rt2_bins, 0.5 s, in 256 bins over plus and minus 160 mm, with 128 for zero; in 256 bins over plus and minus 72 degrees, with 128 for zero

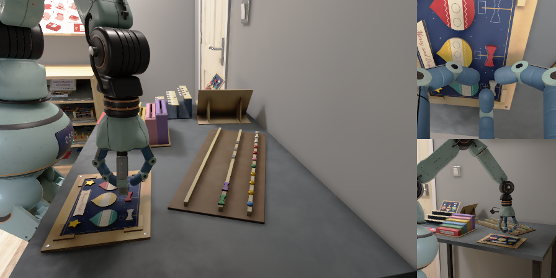R 276 -400 44, -7 -5 -100, 89 -46 -4, 20, tips 0 -17 133, 16 9 134, -15 9 132. Base. Camera 349 -848 336, 18 90 -40, 98 -19 2

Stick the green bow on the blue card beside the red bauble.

0 189 112 139 130 124 109 220 128 128 128 128 128 128 128 128 128 128 128 128
